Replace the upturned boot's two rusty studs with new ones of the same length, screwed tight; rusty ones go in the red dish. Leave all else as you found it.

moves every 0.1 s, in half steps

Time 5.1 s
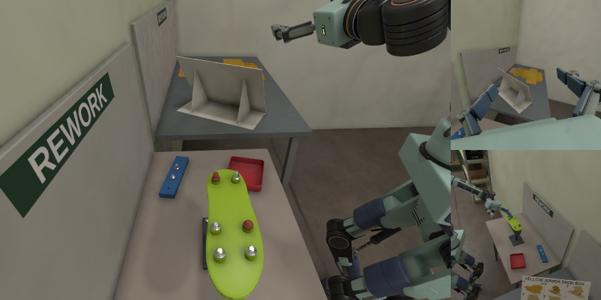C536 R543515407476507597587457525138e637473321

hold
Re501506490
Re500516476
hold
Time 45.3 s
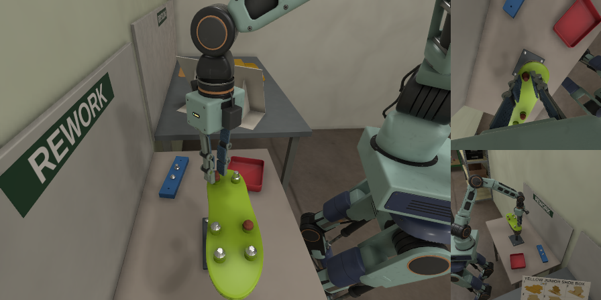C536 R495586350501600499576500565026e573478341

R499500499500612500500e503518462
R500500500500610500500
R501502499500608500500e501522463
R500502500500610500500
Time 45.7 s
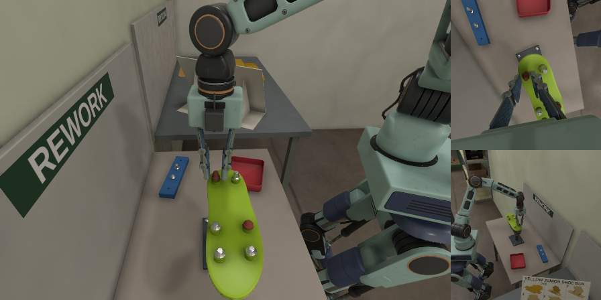C536 R494585350500600499599500487026e573482333

R500502500499610499500e498526460
R501500501499608499500
R500500500500608500500e499530463
R500502500501608499500
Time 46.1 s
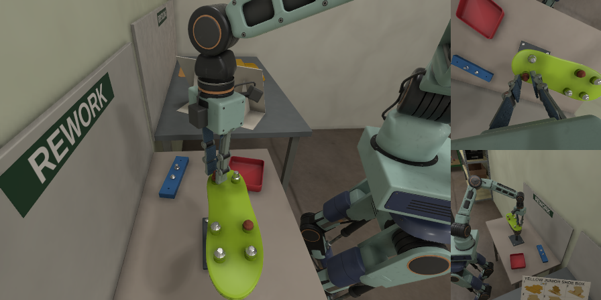C536 R494585350500600499556499417026e573488325

R500502500500608500500e497534465
R500502500500610500500
R501500499500608500500e495536468
R500500500500610500500
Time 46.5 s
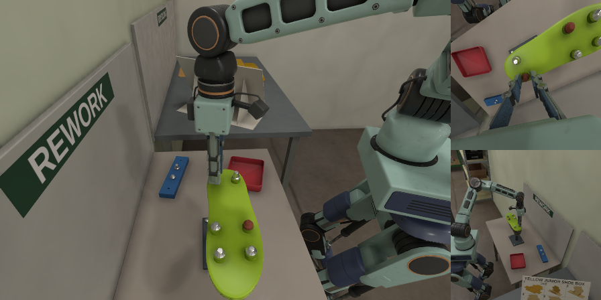C536 R494586350500600499476499403026e573495318

R500502500500608500500e493538472
R501502501499608499500
R500502500500608500500e493536478
R500502500500610500500
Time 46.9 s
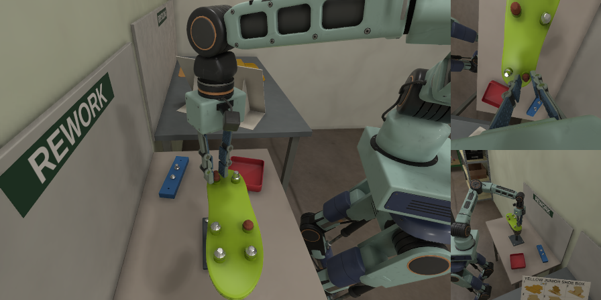C536 R494586350501600499412500452026e572503312

R500502500500608500500e492538479
R499500501500608500500
R500500500500608500500e494536483
R501500499500610500500
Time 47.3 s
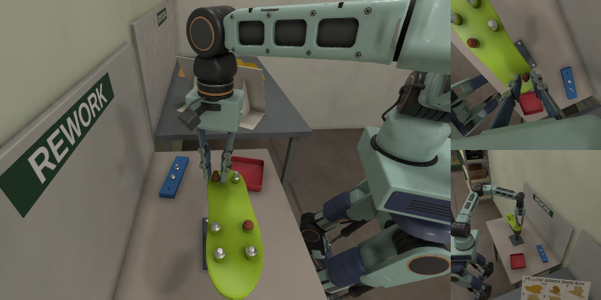C536 R494586350500600499406501533026e570511308

R500502500500610500500e492534488
R500502500500612500500
R500502500500608500500e493530490
R500500500500608500500
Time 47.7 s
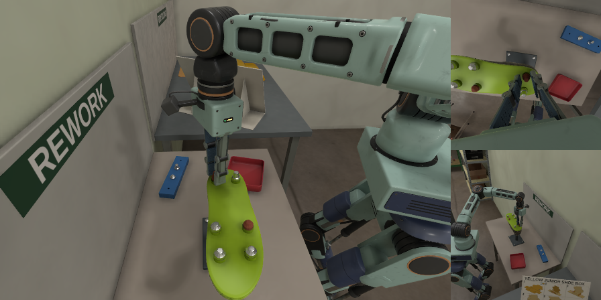C536 R494586350500600499462501592026e569518305

R500500503500580500500e494522495
R500500500500538500500
hold
R500500500500500500487
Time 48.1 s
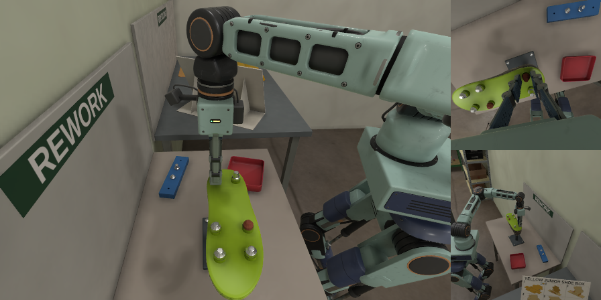C536 R494586350500600499497501600026e568521304

hold
hold
hold
hold
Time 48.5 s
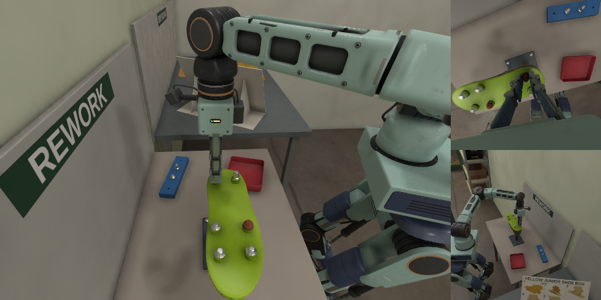C536 R494586350500600499497501600018e568521304

R500500500500498500493
R500500500500498500504
R500500500500472500500
R500500500500426500500e503482506
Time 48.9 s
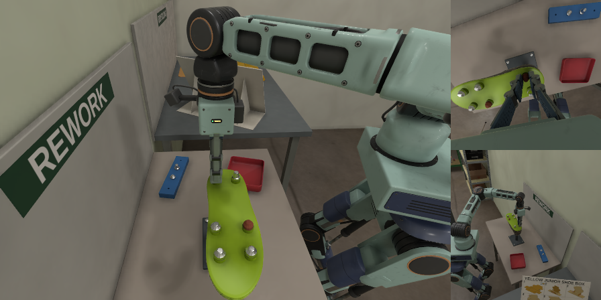C536 R494586350500600499494501600018e569520305

R500500500500398500500
R501500499500394500500e505470510
R501500499500392500500
R500500500500388500500e505470513
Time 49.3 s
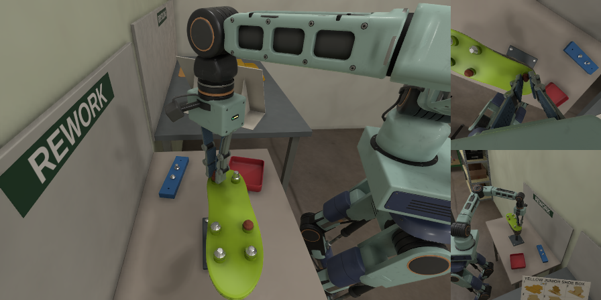C536 R494586350500600499420500561018e570514306

R500500500499390499500
R500500500500392500500e505468515
R500500500500392500500
R500500500500390500500e505466518
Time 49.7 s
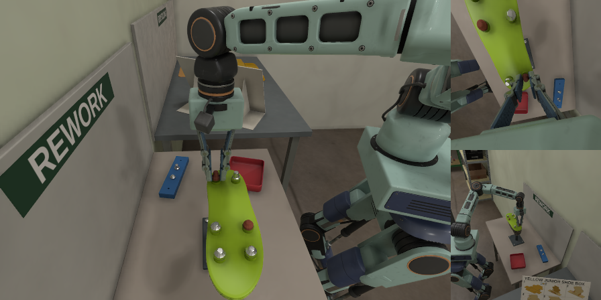C536 R494586350500600499402500482018e571506310

R500500500500390500500
R500500500500392500500e505466524
R500500500499390499500
R500500500500390500500e504464528
